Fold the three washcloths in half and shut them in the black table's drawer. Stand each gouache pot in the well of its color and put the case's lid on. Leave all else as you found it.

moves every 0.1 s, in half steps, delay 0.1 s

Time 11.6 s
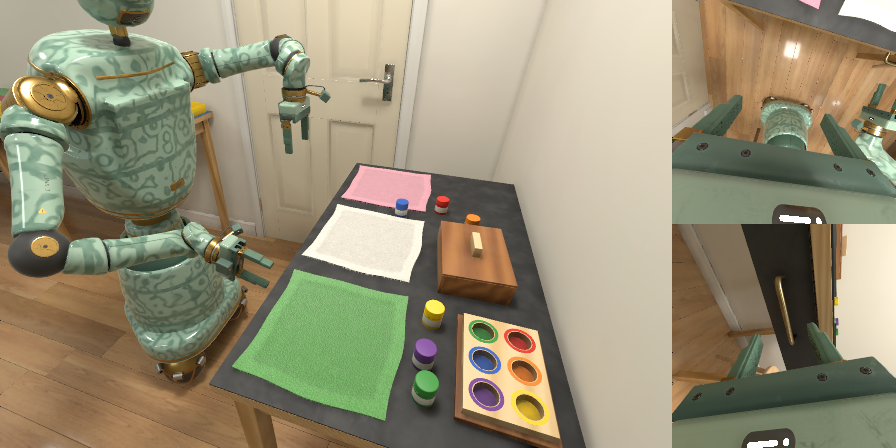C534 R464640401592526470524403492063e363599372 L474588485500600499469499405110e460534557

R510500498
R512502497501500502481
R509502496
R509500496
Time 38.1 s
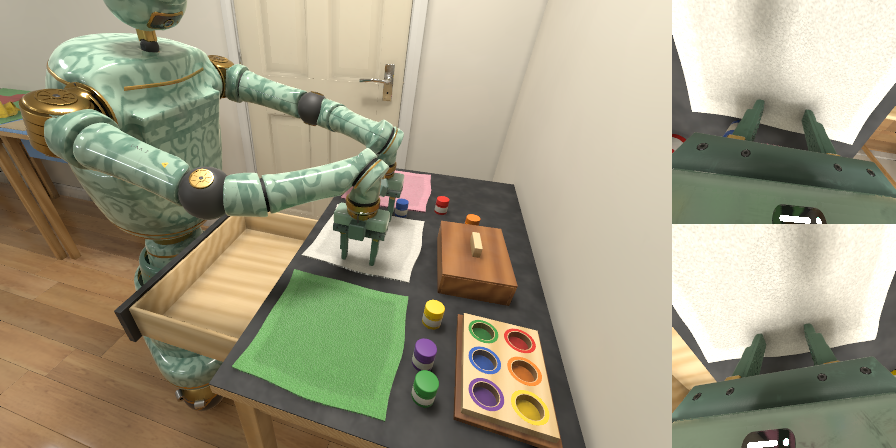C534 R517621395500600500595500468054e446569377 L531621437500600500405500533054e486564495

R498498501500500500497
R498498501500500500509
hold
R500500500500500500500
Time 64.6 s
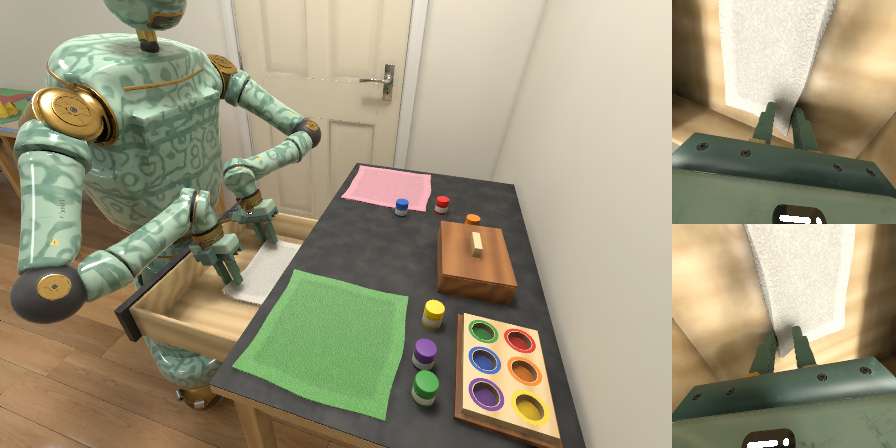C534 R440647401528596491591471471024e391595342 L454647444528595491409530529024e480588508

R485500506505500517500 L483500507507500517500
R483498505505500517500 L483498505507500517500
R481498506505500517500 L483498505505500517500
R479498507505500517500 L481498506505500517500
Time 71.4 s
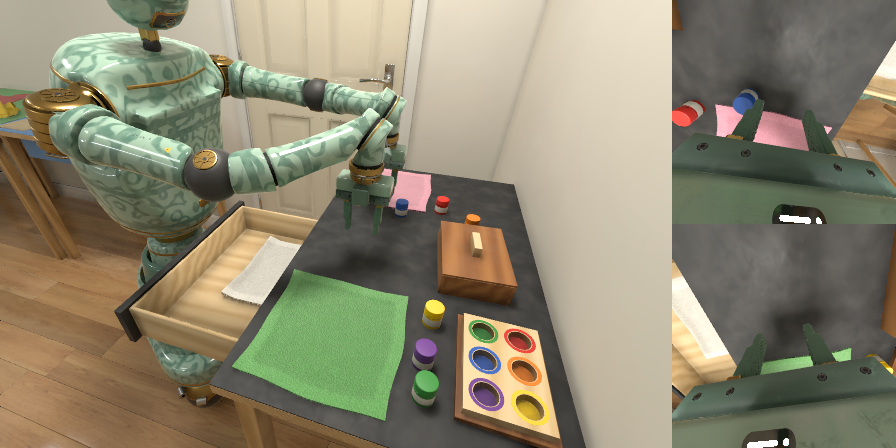C534 R519604403500600500595500469052e449562381 L532605445500600501405500531055e490557503

B500549501
B499556501
B499561501
B499564502
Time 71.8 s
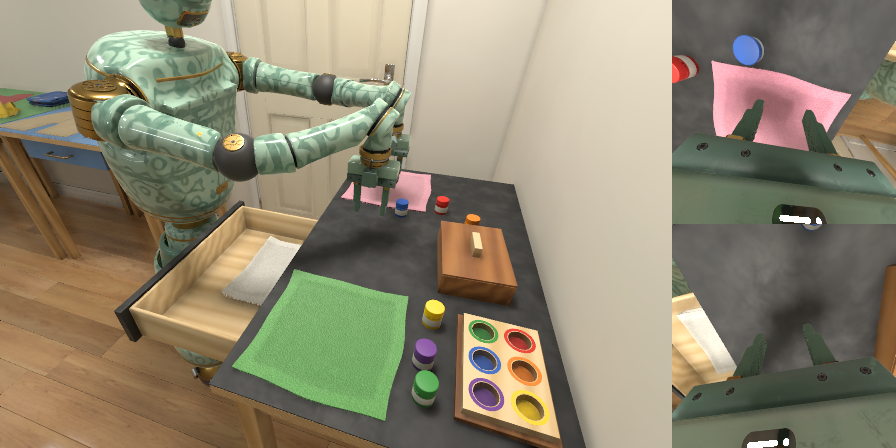C534 R525604424500600500595500469052e456562400 L539605467500600500405500530055e496557522

B500564502
B500562501
B500557501
B500550501
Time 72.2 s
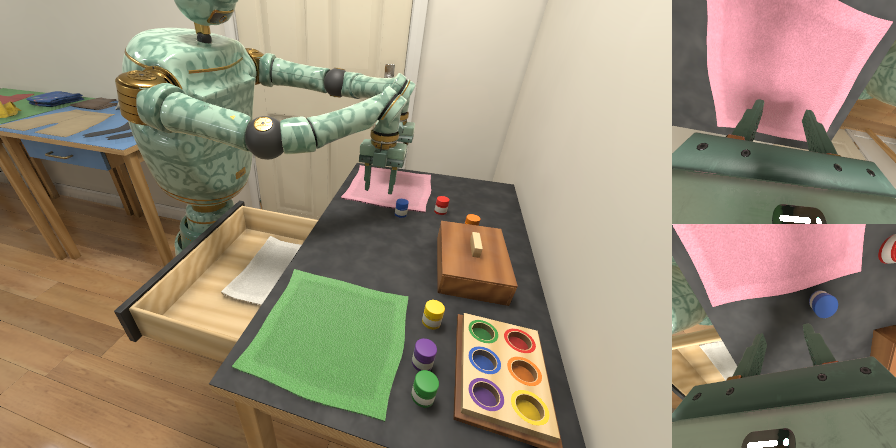C534 R534604450500600499595500470052e464562426 L547605493500600500405500530055e504557548

B500541501
B499531501
B499520501
hold
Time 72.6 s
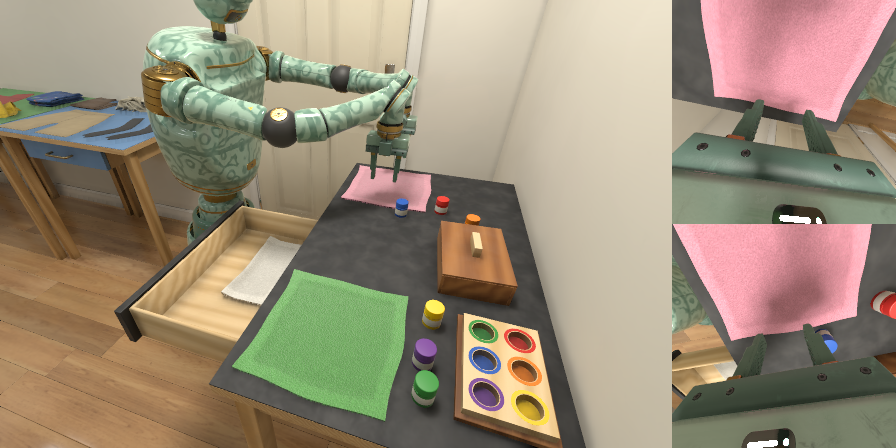C534 R539604466500600499595500470052e470562443 L552605509500600500405500530055e509557566

hold
hold
hold
hold
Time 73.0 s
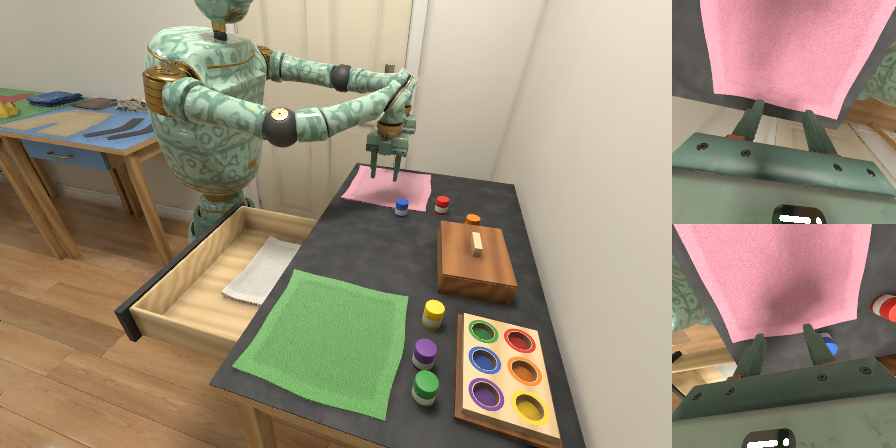C534 R539604466500600500595500470052e470562445 L552605509500600500405500530055e510557568

hold
hold
R500506500 L500506500
R500514500 L500514500
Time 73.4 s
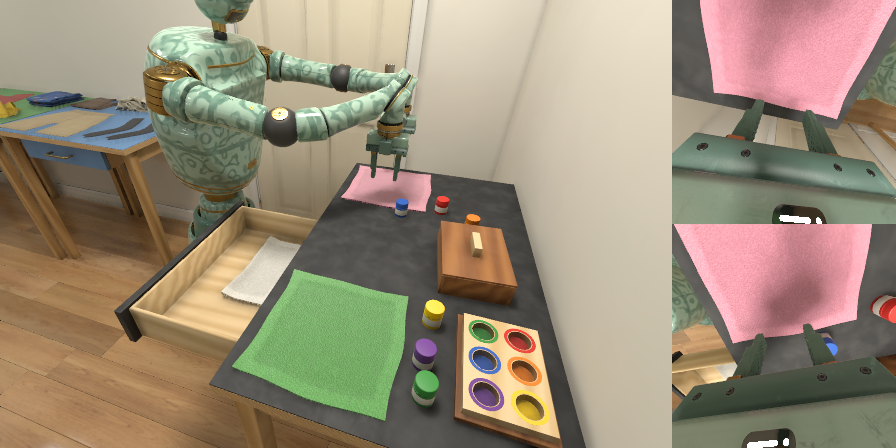C534 R539604467500600500595500470052e470562445 L552605509500600500405500530055e510557568

R501522497 L499522498
R502526495 L500526496
R503528497 L500528496
R503530497 L501530497500502500500
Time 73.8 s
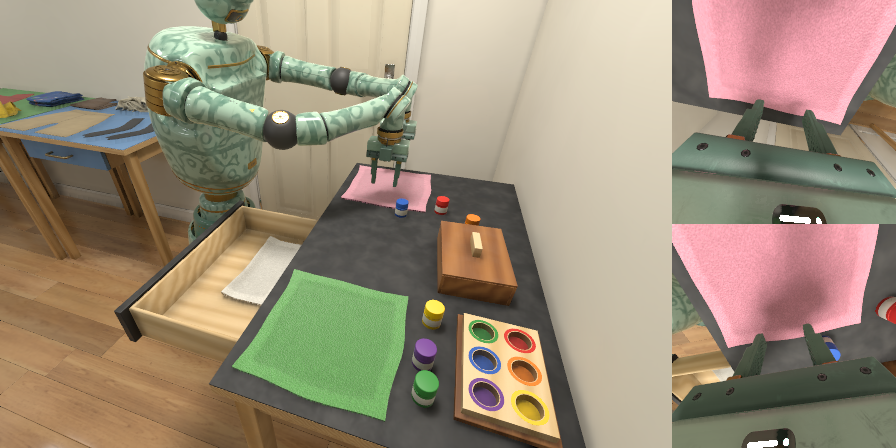C534 R540609466500600500595500470052e470564446 L552610509500600500405500530055e509559567

R501530497500502500500 L499530498
R501530497 L501530497
R503530497 L501528497
R503528497 L499528498
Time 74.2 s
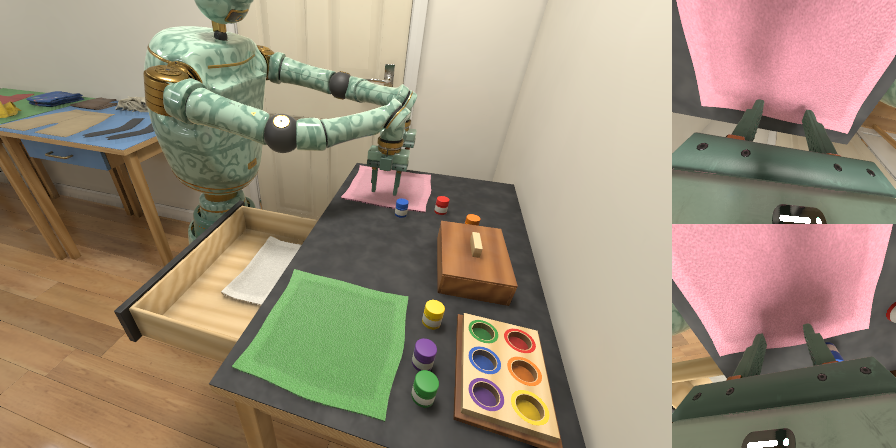C534 R540616465500600500595500469052e470567447 L553616508500600500405500531055e508562565

R501520497500500500500 L500522500
R500514500 L500514500
hold
hold
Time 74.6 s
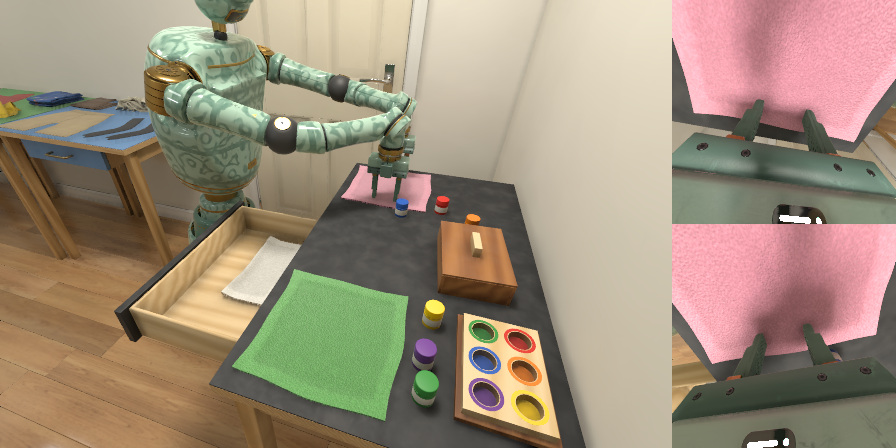C534 R541620465500600500595500469052e470568449 L553621508500600500405500530055e507565564

R500498500
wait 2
L500500500
R498502501 L500502500
R498504501 L498504501
R498506501 L498504501
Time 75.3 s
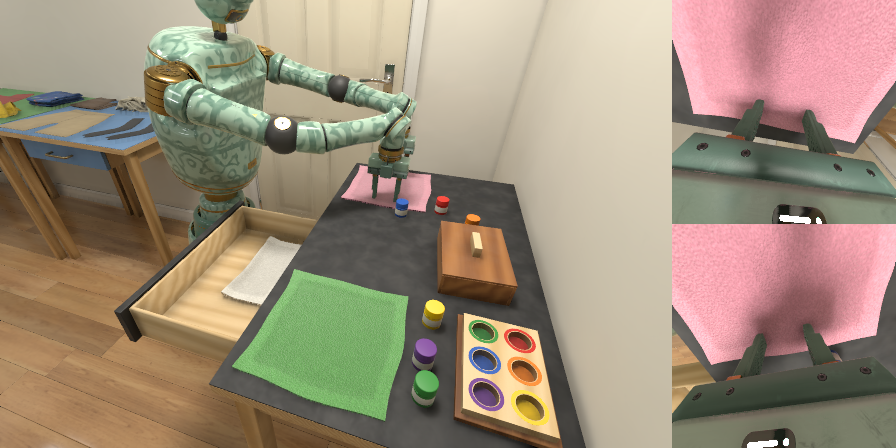C534 R541621465500600500595500469052e470568449 L553621508500600500405500530055e507565564

R498506501 L498504501
R498506501 L500506500500500500497
R498506501 L500508500500500500508
hold
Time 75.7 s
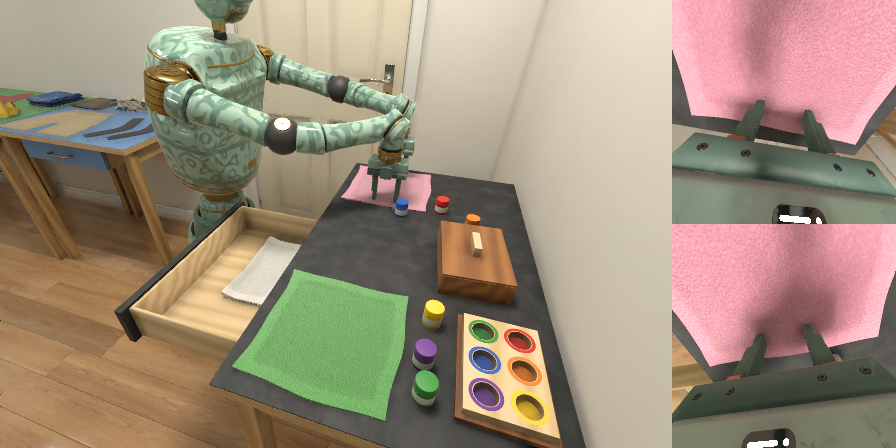C534 R541621465500600500595499469052e470569449 L553622508500600500405500531052e507565564

hold
R498508501
hold
R498506501
L498504501
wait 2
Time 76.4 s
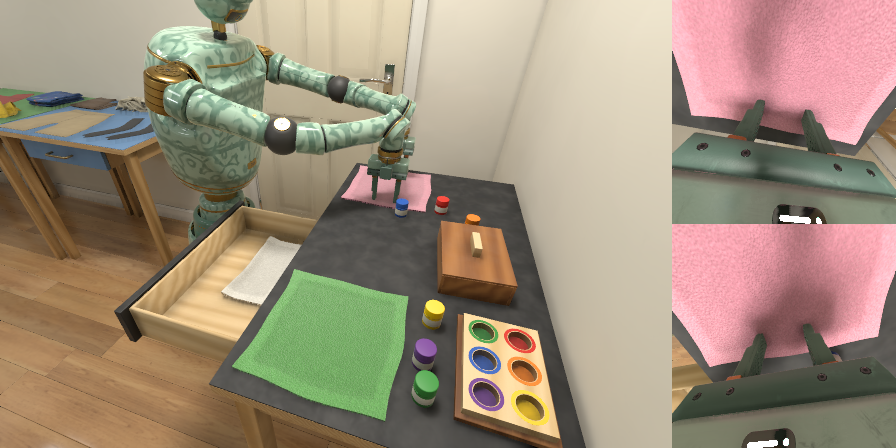C534 R541621465501600499595499469052e470569449 L553622508500600500405500531053e507566564

R498506501501500502490 L500504500500500500490
R498506501501500502490 L500504500500500500490
L498506501
R498504501
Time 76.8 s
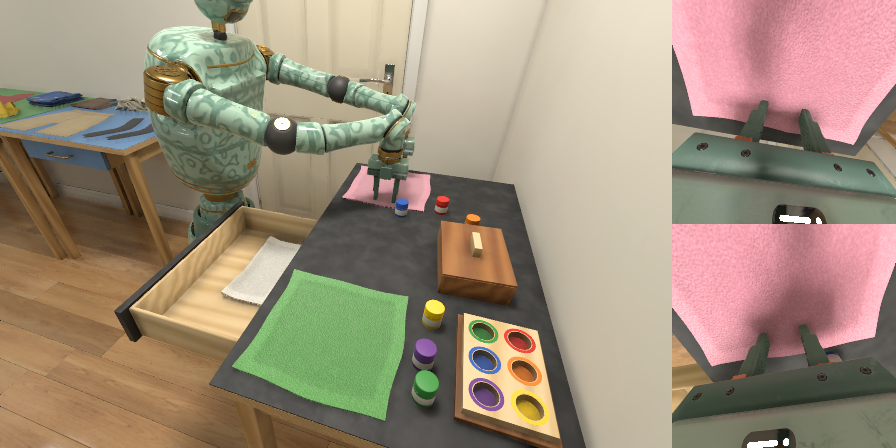C534 R541621465500600500595499469043e470569449 L553622508501600500405501531044e507566564

R498506501501500502490 L500504500501500502490
R498506501501500502490 L500504500501500502490
R498506501500500500490
L498506501
R497506499501500502490 L498506501500500500490
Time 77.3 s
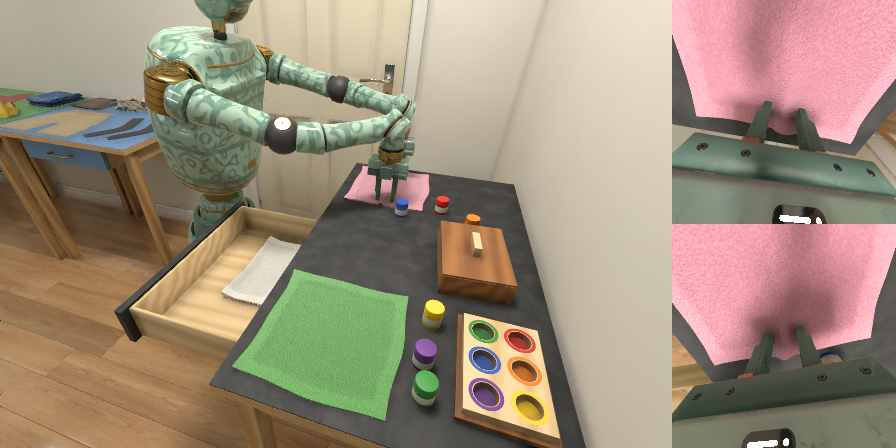C534 R541621465501600500595499469033e470569449 L553622508500600500405500531034e507565563

R497506499501500502490 L498504501500500500490
R497506499501500502490 L498506501500500500490
L498506501500500500490
R497506499500500500503 L500504500500500500491
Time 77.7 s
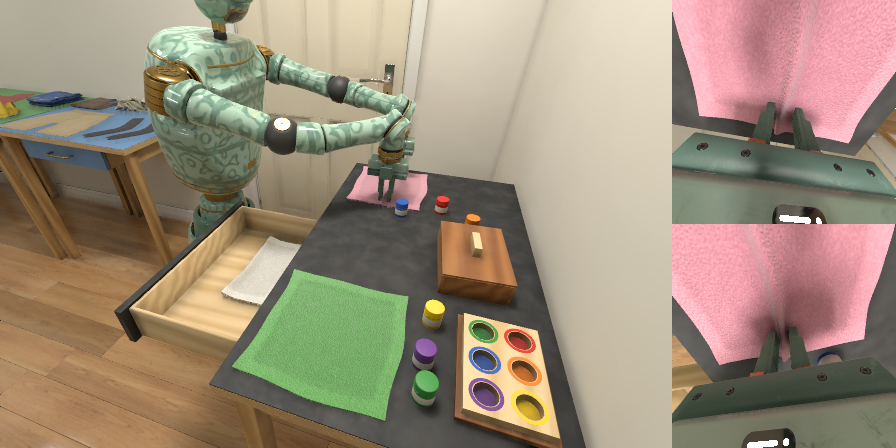C534 R541621465500600500595500469015e470569449 L553622508500600500405500531018e507566564

hold
R500500500 L500500500500500500508
hold
hold
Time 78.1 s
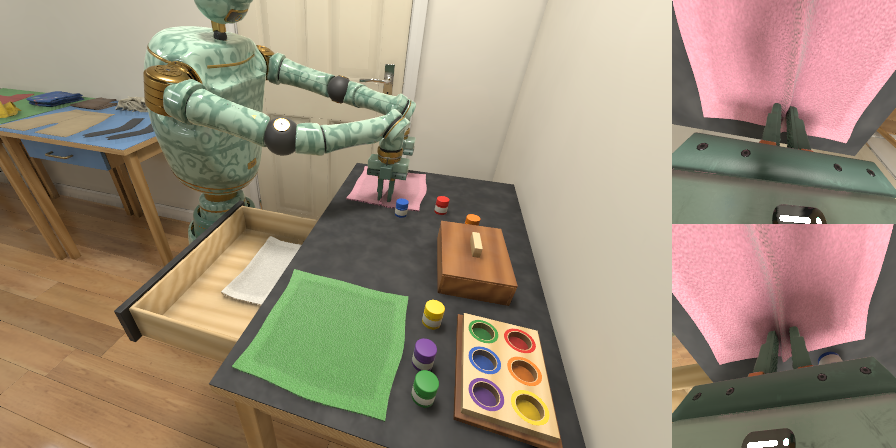C534 R541621465501600500595500470018e470569449 L553622508501600500405501531017e507566564

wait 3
R500504500 L500504500
hold
R500504500
R500506500500500500493 L500504500500500500494
hold
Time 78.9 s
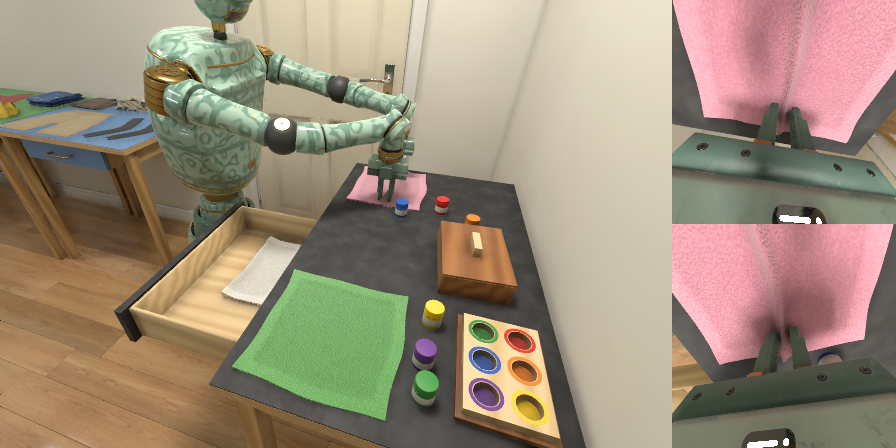C534 R541621465500600500595500470016e470569449 L553622508501600500405501531017e507566564

L498506501
hold
R500506500500500500497 L500504500500500500497
L500506500500500500497
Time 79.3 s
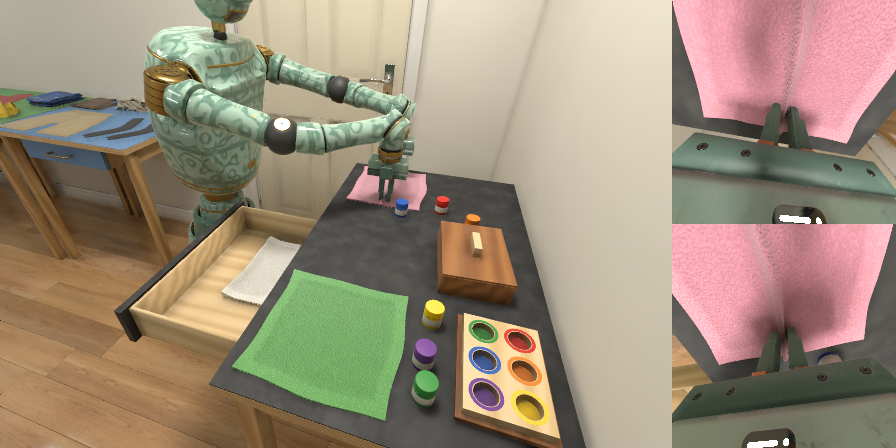C534 R541621465501600500595499470010e470569449 L553622508501600500405501531010e507566564

R500506500501500502496 L500506500500500500496
hold
L500504500
hold
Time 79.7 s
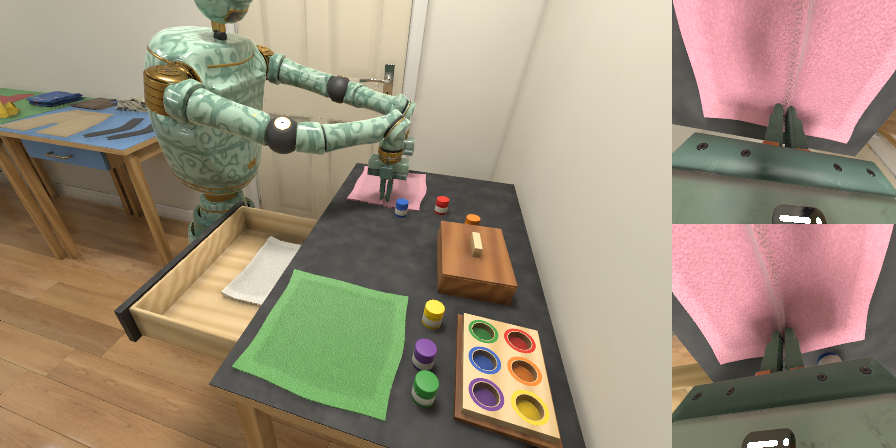C534 R541621465500600501595500470006e470568450 L553622508501600500405501531005e507566564

L500506500
R500506500500500500490 L500506500501500502490
hold
L498506501500500500500
hold
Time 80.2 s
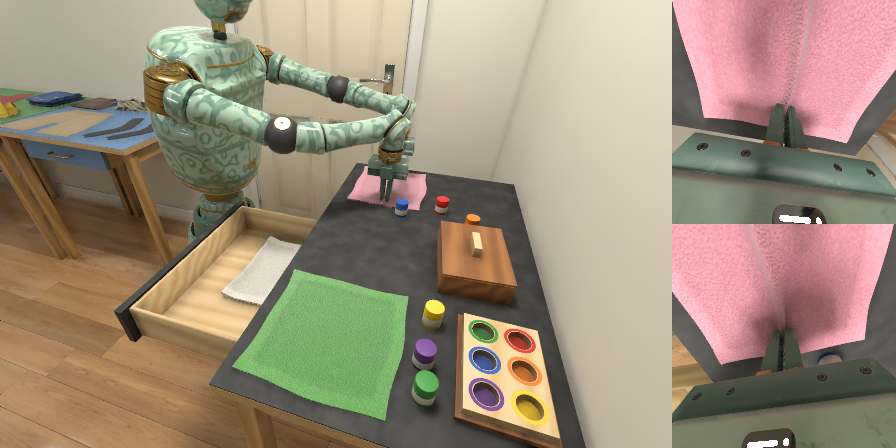C534 R541621465500600501595500470004e470569450 L553622508501600500405501531004e507566564

hold
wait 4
R499498498 L500496500
R499488498 L500486500
R500474500 L500474500
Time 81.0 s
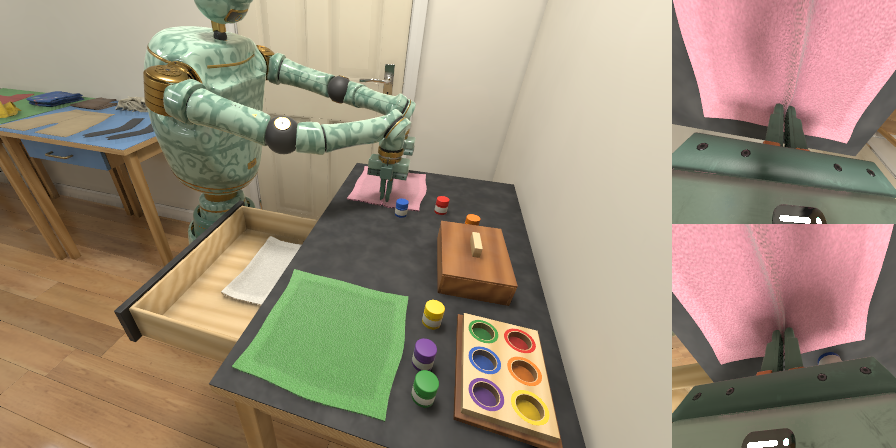C534 R541621465500600501595500470004e470569449 L553622508501600500405501531004e507566564

R500464500 L498464501
R500460500 L498460501
R500462500 L500462500
R499466498 L500466500
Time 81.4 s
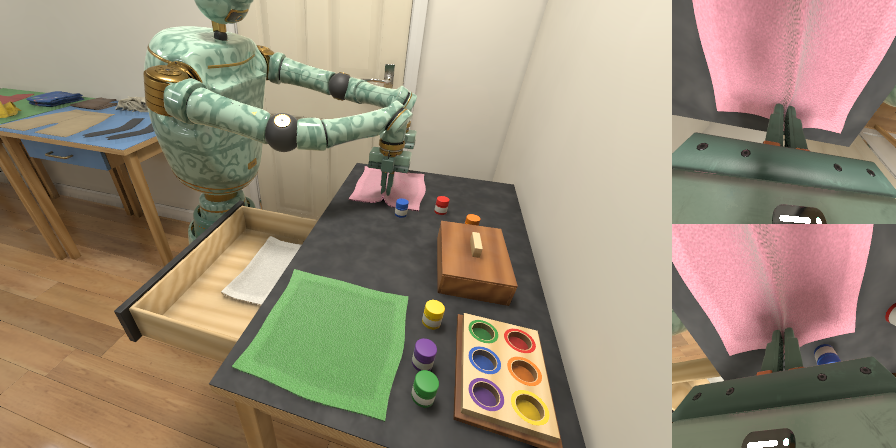C534 R541614465500600501595500470004e470565448 L553614508501600500405501531004e508562565

R497466499 L500466500
R498466501 L500466500
R498468501 L498468501
R500470500 L498470501
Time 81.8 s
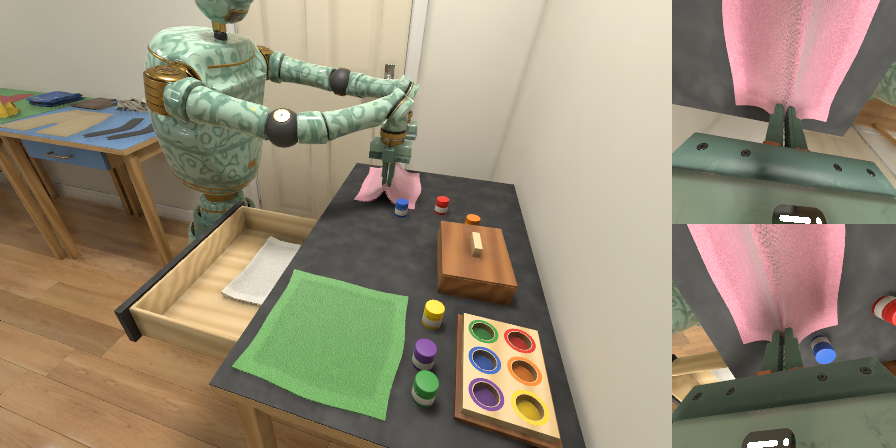C534 R541608465500600501595500470004e471563448 L553608508501600500405501531004e509559565

R500470500 L500470500
R498472501 L498472501
R498474501 L498472501
R500474500 L500474500
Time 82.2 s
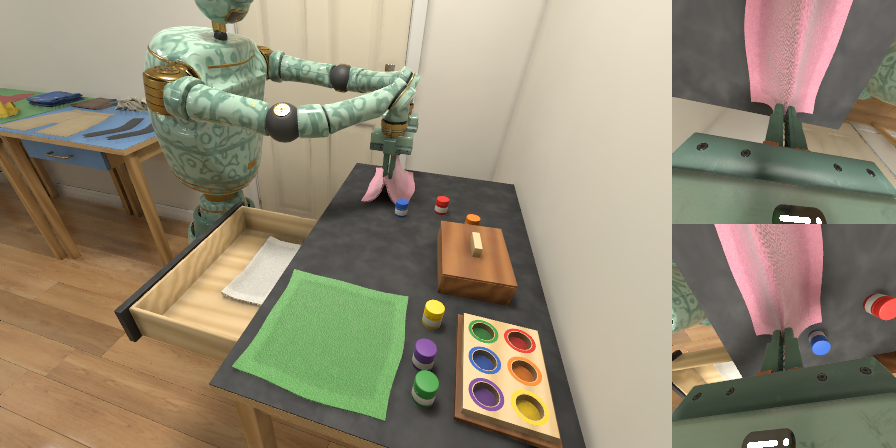C534 R541602465500600501595500470004e471560447 L553602507501600500405501531004e509556565

R500476500 L500476500
R498478501 L498478501
R498478501 L498478501500498500500
R496478502499500498500 L496478502
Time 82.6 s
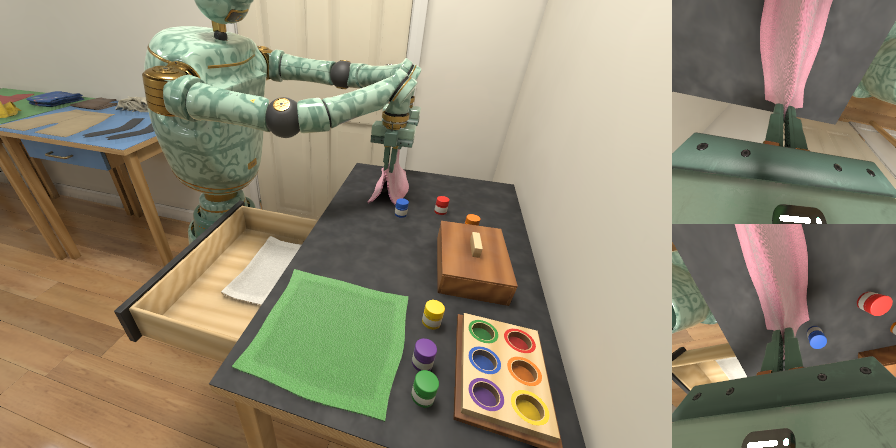C534 R541597465500600501595500470004e472557448 L553597508501600500405501531004e509553565

R493480503 L494480502
R486480504 L488480503
R481482506 L481482506
R474484506 L475484508
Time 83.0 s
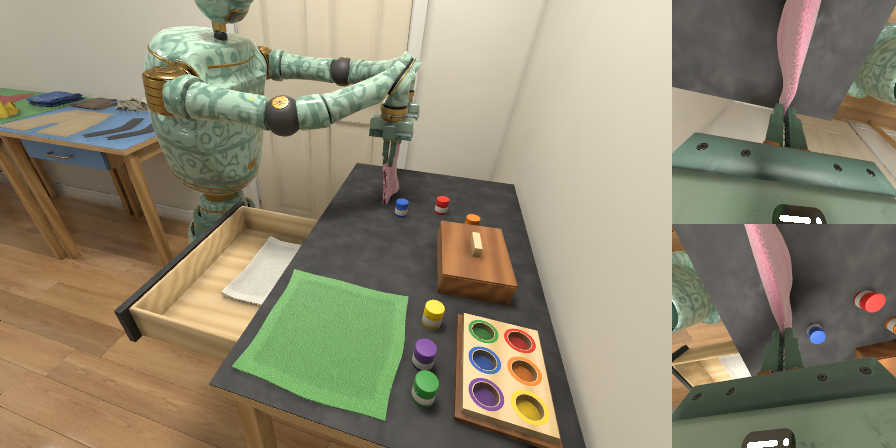C534 R540593465501600500595499470004e471556446 L552593508501600500405501531004e510551566

R470484510 L472484510501500502500
R470486510 L473486507
R473488509 L475488508
R479492507499502503500 L479492507
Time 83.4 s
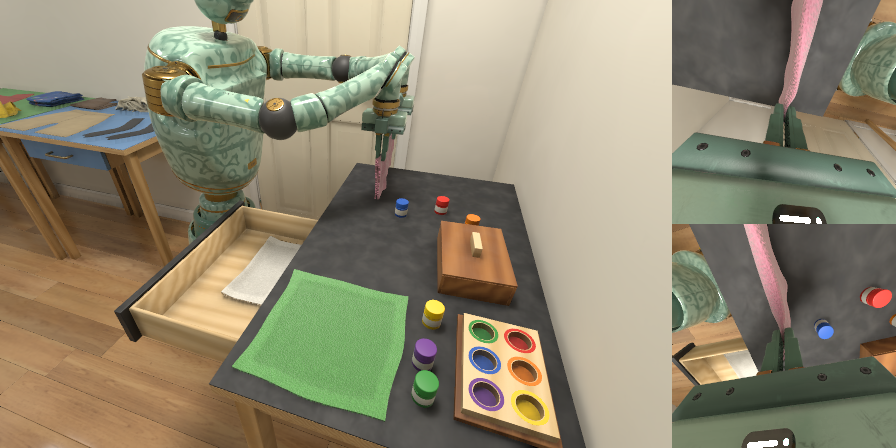C534 R534589467501600500595499470004e469556440 L547590510500600500405500531004e511550571

R483494505 L484494504
R490496502500500500500
R496498500 L496498502
hold
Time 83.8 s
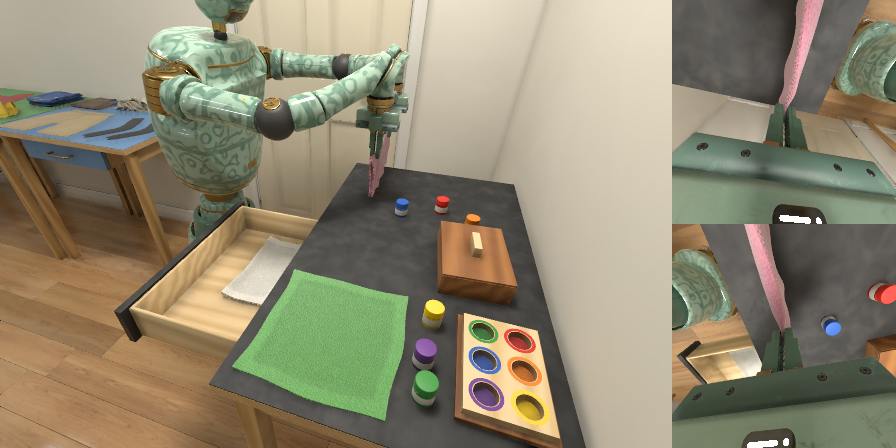C534 R531588468500600500595500469004e468555437 L544589511500600501405500531004e511549573

hold
hold
hold
hold
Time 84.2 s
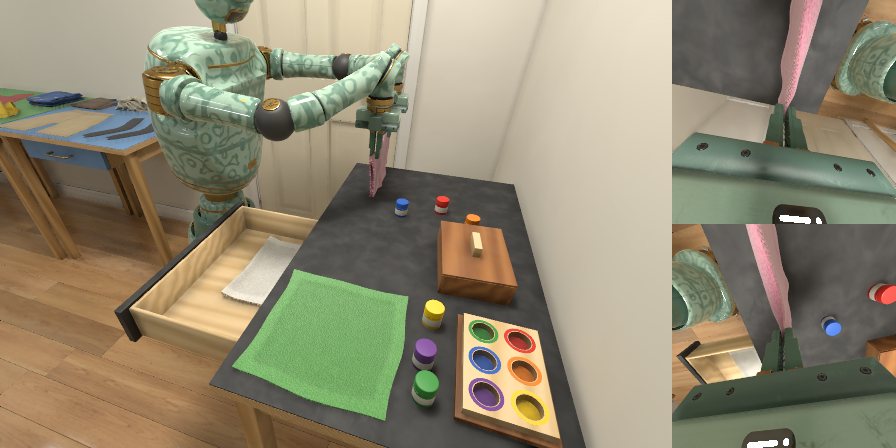C534 R531588468500600500595500469004e468555437 L544589511500600501405500531004e511549573

hold
hold
hold
hold
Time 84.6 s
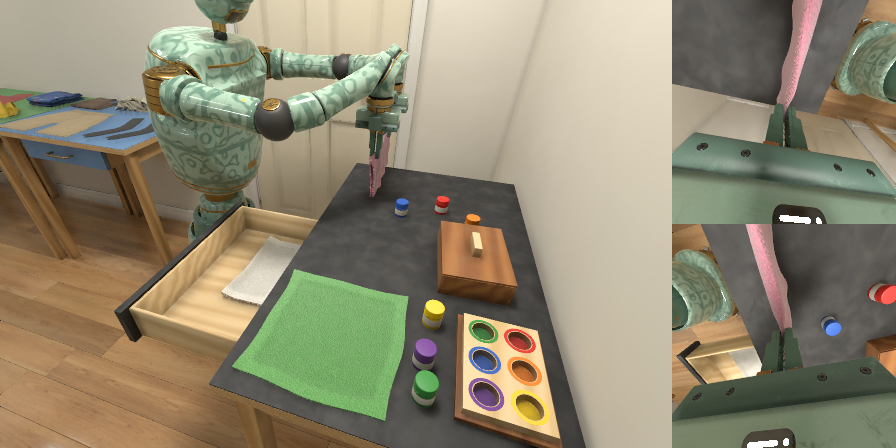C534 R531588468500600500595500469004e468555437 L544589511500600501405500531004e511549573

hold
hold
hold
hold
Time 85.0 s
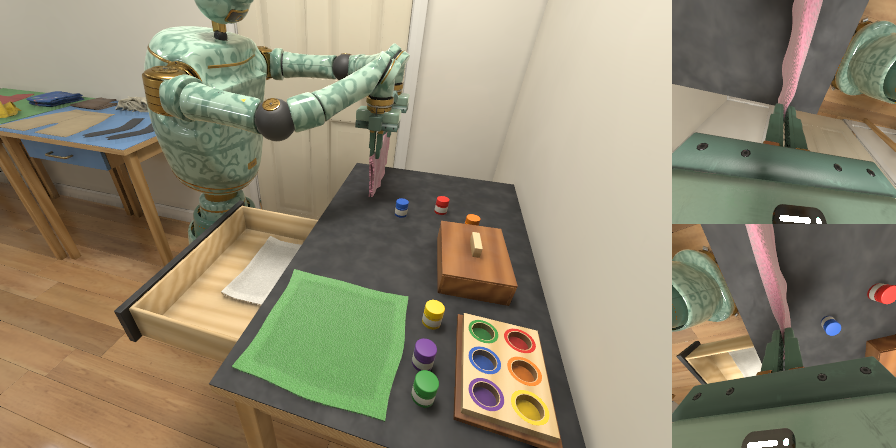C534 R531588468500600500595500469004e468555437 L544589511500600501405500531004e511549573

hold
hold
hold
B500495500
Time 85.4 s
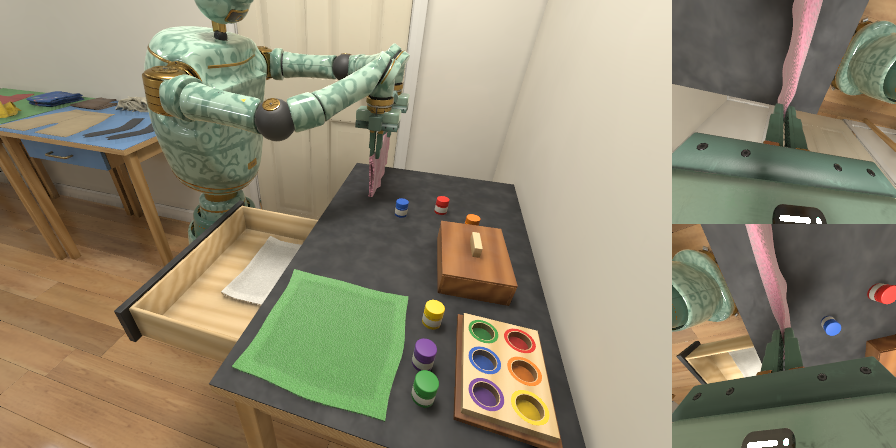C534 R531588468500600500595500469004e468555437 L544589511500600501405500531004e511549573

B499487500
B497476500
L496498495500500500500 B496466500
B496456500
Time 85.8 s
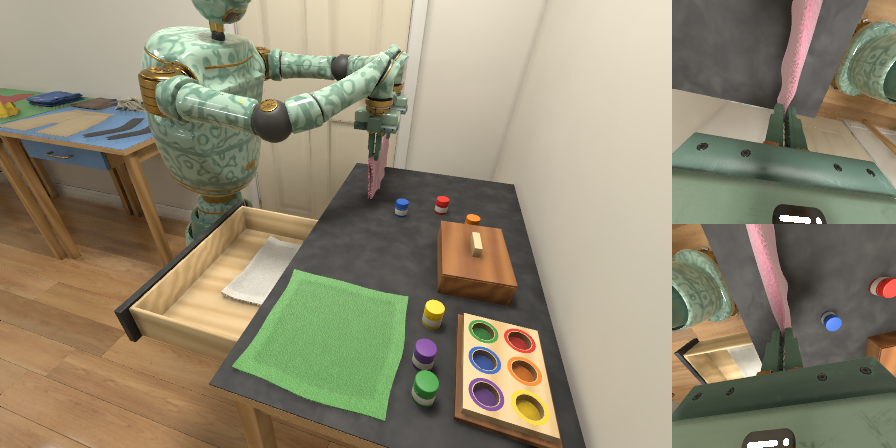C534 R529589464500600500595500469004e466555433 L542589506500600500405500531004e509549569

B496449500
L499498498 B495444500
B494440500
B494437500
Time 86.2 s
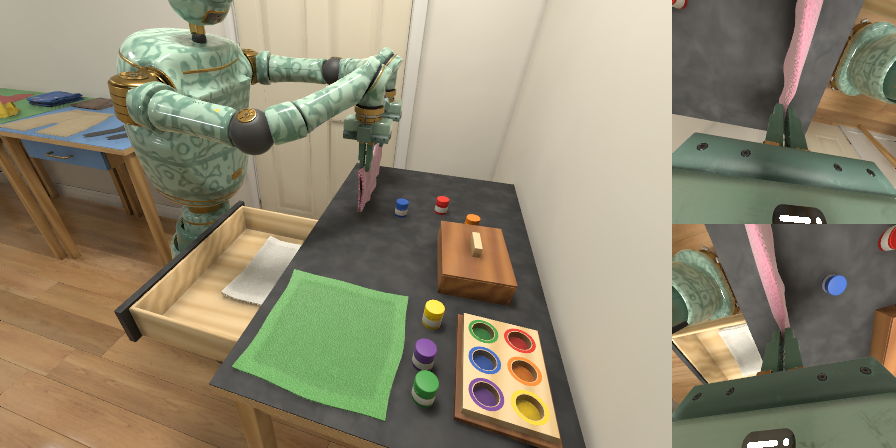C534 R521589444500600500595500469004e458555414 L534589487499600500405499531004e501549550

B494437499
B494439499
B494443500
B495449500
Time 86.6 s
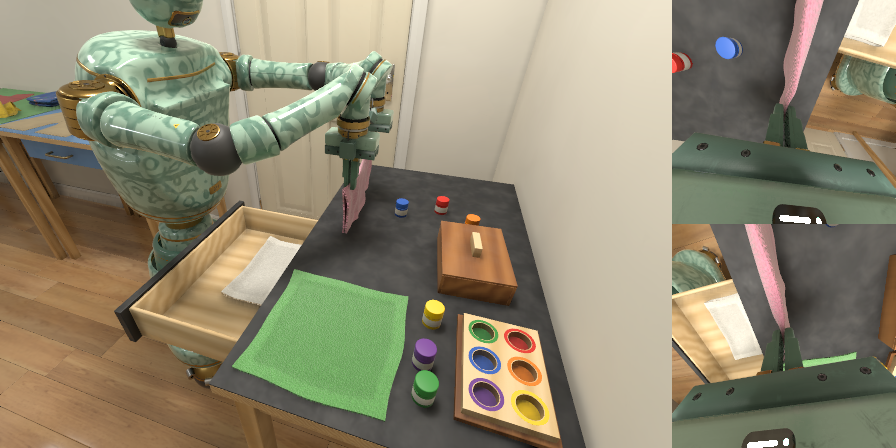C534 R509589417500600500595500469004e445555384 L522589459500600500405499531004e488549520

B496456500
B497464500
B497473500
B498484500
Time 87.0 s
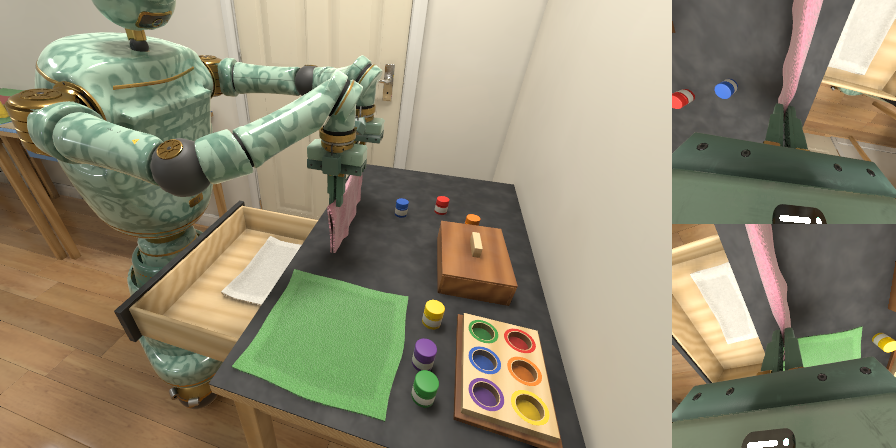C534 R503589402500600500595500469004e440555371 L516589445500600500405500531004e483549508

hold
hold
hold
hold
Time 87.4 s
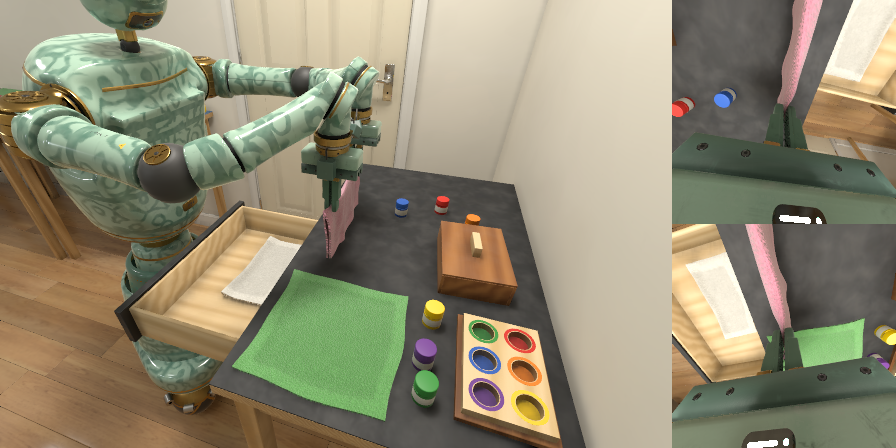C534 R501589399500600500595500469004e438555368 L514589441500600500405500531004e482549504

hold
hold
hold
hold
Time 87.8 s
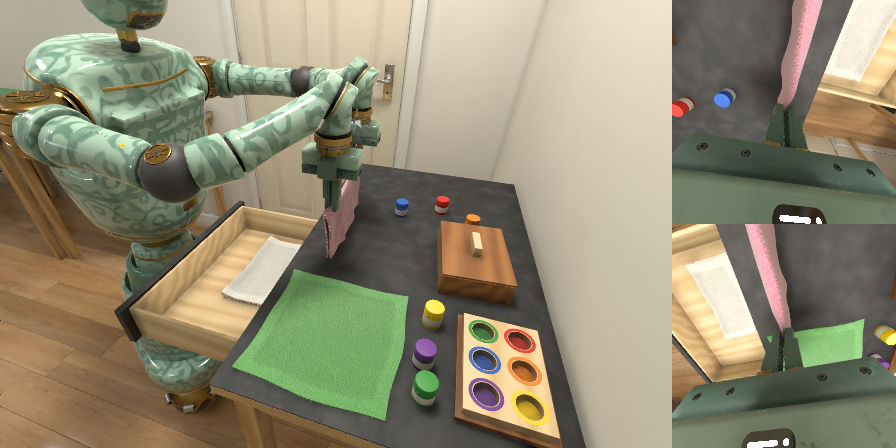C534 R501588399500600500595500469004e438555368 L514589441500600500405500531004e482549504

hold
R489498500 L489498500
R477498503 L478498500
R466498501 L468498502
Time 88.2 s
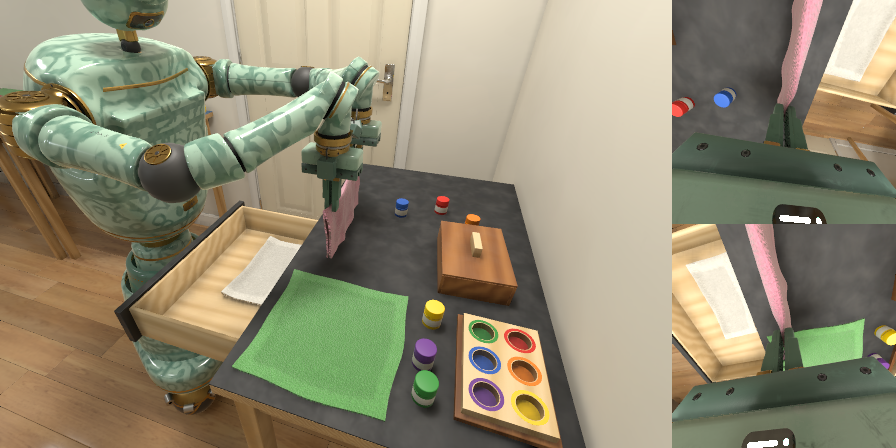C534 R501588399500600500595500469004e438555367 L513589441500600500405500531004e482549504

R458498502 L460498502
R455498501 L459498500
R456498499 L459498500
R458498498 L460500497
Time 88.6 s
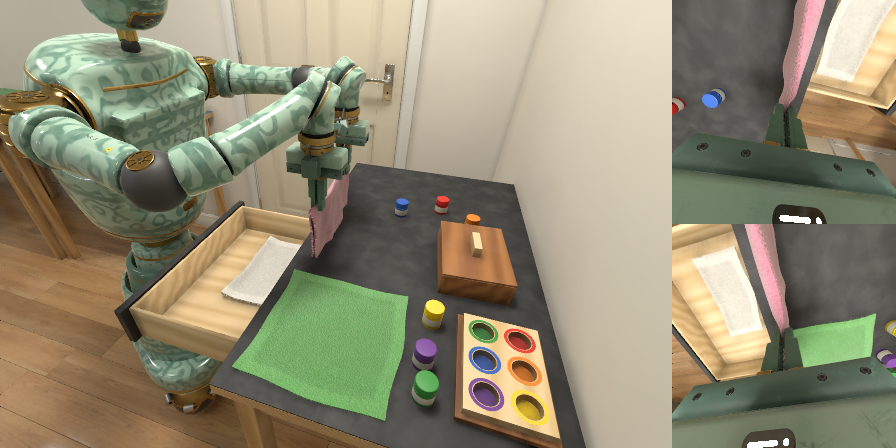C534 R493588399501600500595499469004e435556360 L506589441500600500405500531004e482549508

R461498499 L462500496500500500500
R462498498 L464498496
R464498496 L464498496
R465498493 L465498495
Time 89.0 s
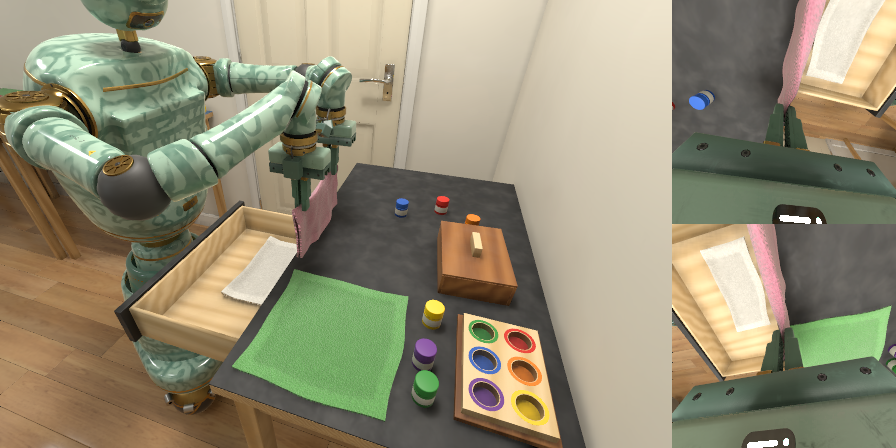C534 R485588399501600500595499469004e431555354 L498589441500600500405500531004e482548510

R465500495 L467500494
R465506493e483510479 L468506492
R465512489 L465512489
R466520486 L466520486
